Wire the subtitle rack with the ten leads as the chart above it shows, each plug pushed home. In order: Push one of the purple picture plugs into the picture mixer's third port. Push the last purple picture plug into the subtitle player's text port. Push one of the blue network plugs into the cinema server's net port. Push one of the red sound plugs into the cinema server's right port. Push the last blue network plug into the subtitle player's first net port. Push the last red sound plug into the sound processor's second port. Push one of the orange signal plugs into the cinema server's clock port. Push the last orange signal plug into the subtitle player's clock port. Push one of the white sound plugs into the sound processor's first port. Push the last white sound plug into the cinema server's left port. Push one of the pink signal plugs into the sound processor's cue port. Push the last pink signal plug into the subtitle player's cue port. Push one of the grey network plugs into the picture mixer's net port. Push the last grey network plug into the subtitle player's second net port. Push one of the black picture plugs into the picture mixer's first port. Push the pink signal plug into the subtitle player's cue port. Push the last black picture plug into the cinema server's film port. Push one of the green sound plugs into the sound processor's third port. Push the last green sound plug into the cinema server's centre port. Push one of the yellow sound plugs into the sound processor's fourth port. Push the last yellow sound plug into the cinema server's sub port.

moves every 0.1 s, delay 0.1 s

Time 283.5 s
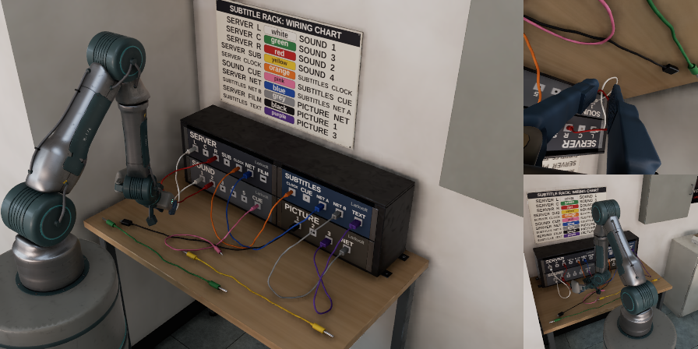C531 R425767641514574566406490531021e413624593

R516498497501520500500
R516498496500520500500
R516497496500520500500
R517497495500520499500
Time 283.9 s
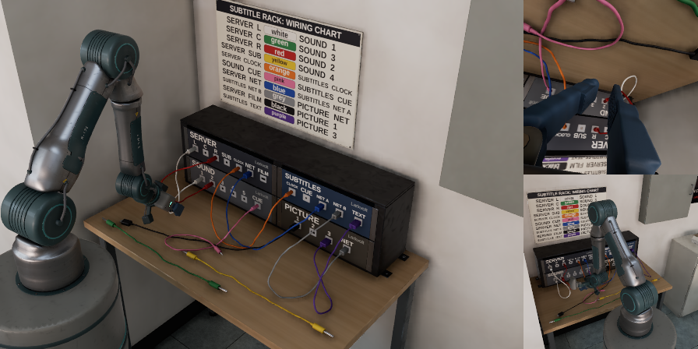C531 R432766639531573560418489556021e409624595

R516498495501520499500
R516499495501521500500
R516499494500521500500
R516498494500520500500
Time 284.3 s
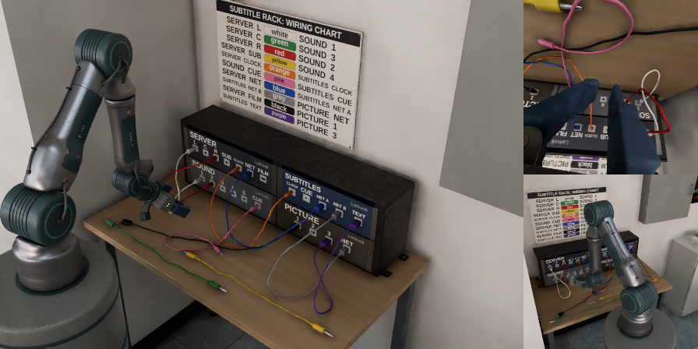C531 R439766638547573549438489577021e404624598

R515498493500520499500
R516499493500520499500
R515500492500520500500
R515499492501520500500
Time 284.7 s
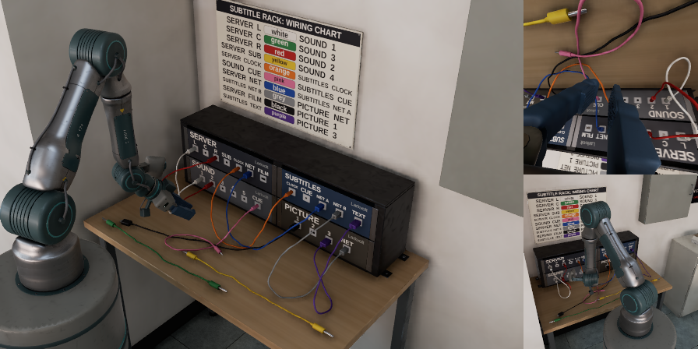C531 R446766635559573534461489591021e401625600

R515499492500520500500
R515500492500520499500
R515500491500520499500
R514500490500520499500
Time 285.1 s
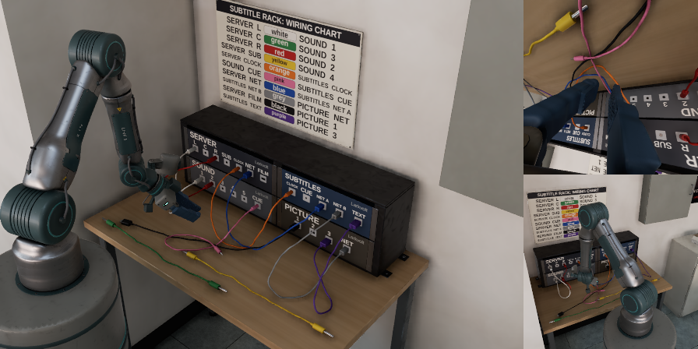C531 R452767632567572517488488599021e400627602

R513500490500520500500
R513501490500520500500
R513501490501520500500
R513501489501520499500
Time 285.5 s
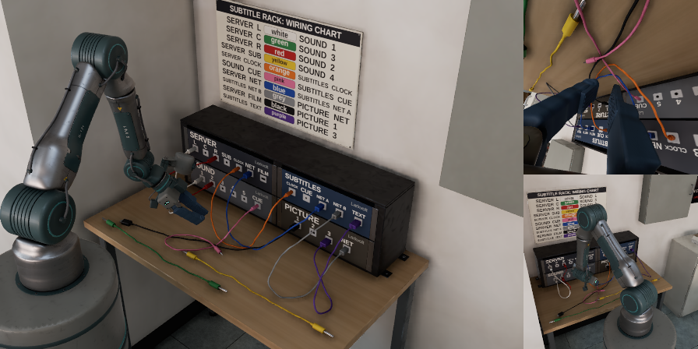C531 R458767628569573498516488598021e402629604

R513501488500520499500
R512502489500520499500
R511503489500520500500
R510503488500520500500
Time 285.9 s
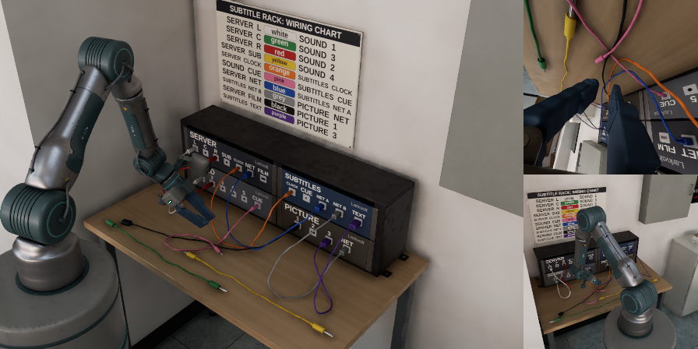C531 R463769624566572478543488590021e405633607

R510504488500520500500
R509506488500520499500
R507509490500520499500
R504511491500519500500
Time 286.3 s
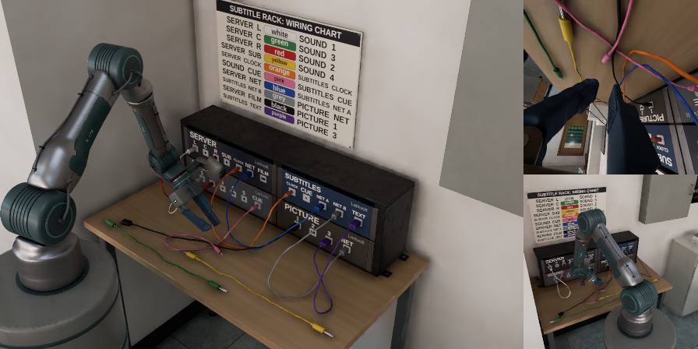C531 R467772619558572461566487574021e410638609

R501510493500517500500
R500507495500513500500
R499503498500508499500
hold
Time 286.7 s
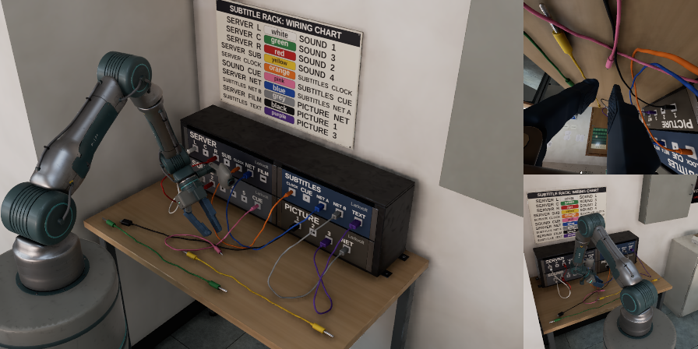C531 R467775617549572450579487560021e413644611

hold
hold
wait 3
R502510496494500496500
R505521494488500491500
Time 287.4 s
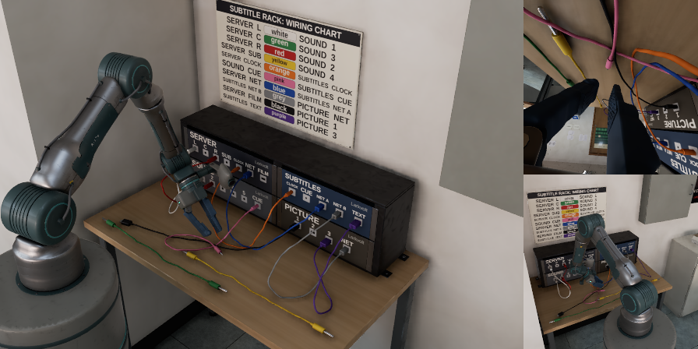C531 R467775618549571450579487559021e413646612

R504526495485499489500
R502521498487499490500
R500515498492500493500
R500512498497500497500
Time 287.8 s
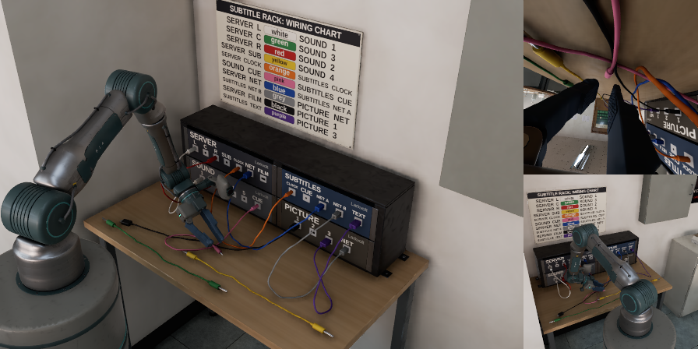C531 R469785616558553438577488562021e413664622

R500506499
hold
hold
R499499499500500500494
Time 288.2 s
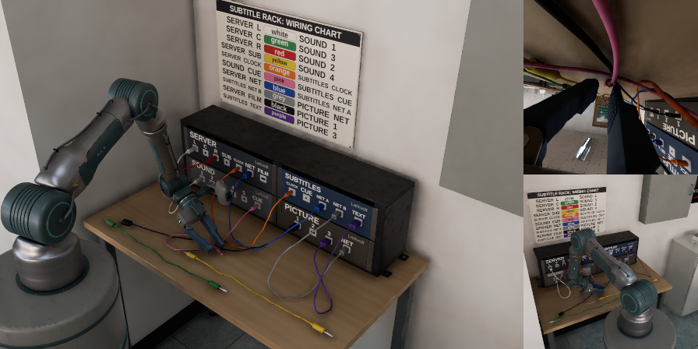C531 R469787616559552438577488562021e413666622

hold
hold
R500498499
hold
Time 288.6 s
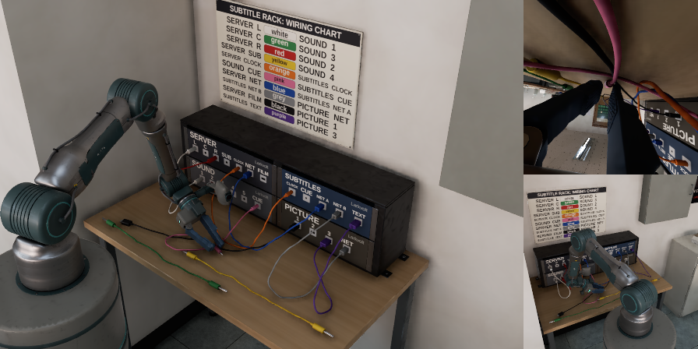C531 R469787616559552438577488562015e413666622

R496499496500504500500
R492499493500509500500
R490499491500512500500
R491500491500511500500
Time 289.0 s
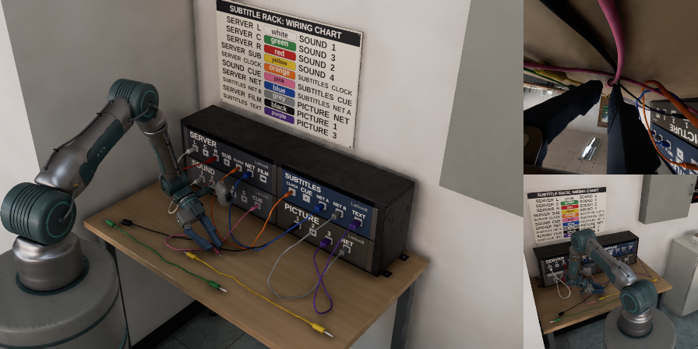C531 R466787614552552432583487555015e414666622

R494502494500507500500
R498504498
R501504500
R501504500
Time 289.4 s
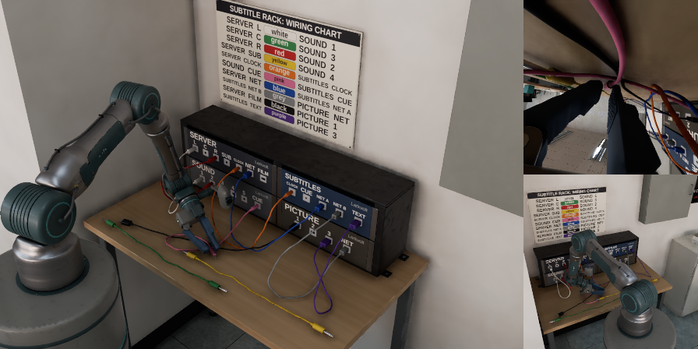C531 R465789613548552429586487549015e415669622

R500501499
hold
R500501499500500500494
hold
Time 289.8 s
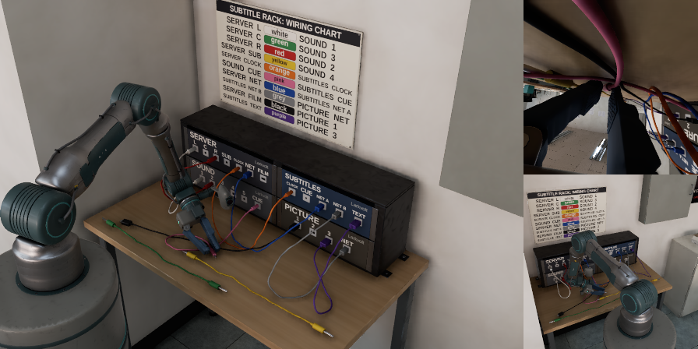C531 R465789613548551429586487549013e415669623

hold
R500501499501500501497
hold
R500501499501500500497
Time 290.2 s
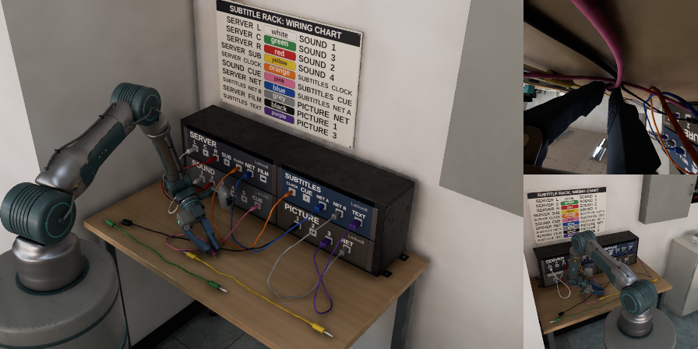C531 R465789613548552429586487549011e415669623

R500501499500500500500
hold
hold
R500494499
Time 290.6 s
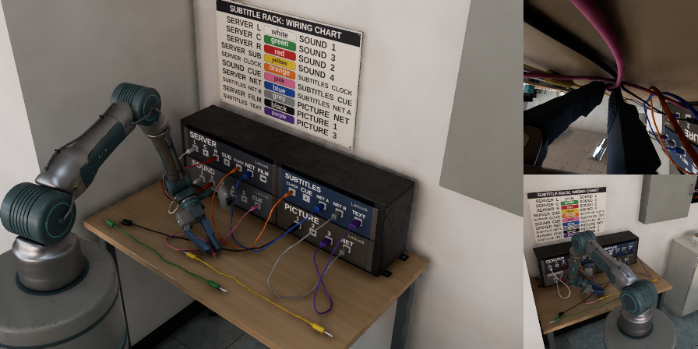C531 R465789613548551429586487549011e415669623

R499487499
R499484499
R499488499
R500493499
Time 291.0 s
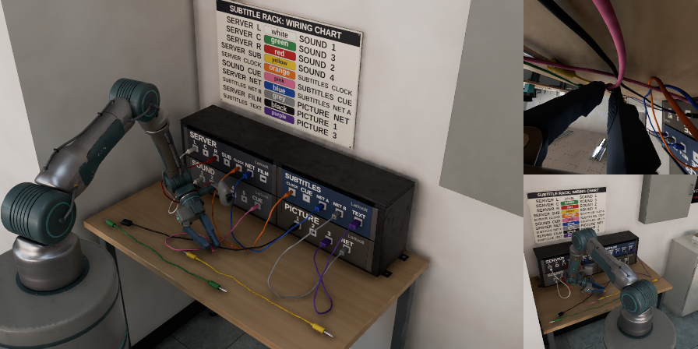C531 R465784613548552429586487549011e415665621

hold
hold
hold
R500491498500493500500
R500482497500486500500
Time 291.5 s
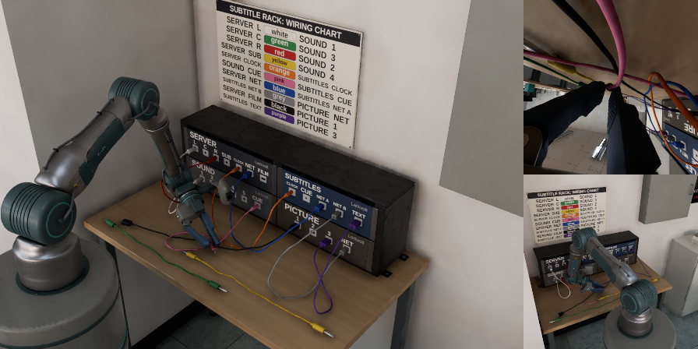C531 R465784613548552429586488550011e414663621

R499472493501482500500
R498468489501481500500
R500466484500480499500
R501467482500480499500
